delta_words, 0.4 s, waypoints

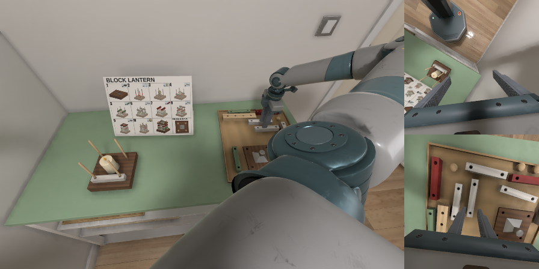R 321 634 603, 1 100 0, 7 0 -100, 35. L -567 243 68, 0 100 0, -70 0 -72, 128. Base. Head -46 50. Camera 1484, 0 77 64, 100 0 0

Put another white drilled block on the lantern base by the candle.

R left 1 down 37 away 3 tipleft 1 L right 0 tipaway 0 B500500500 E500500
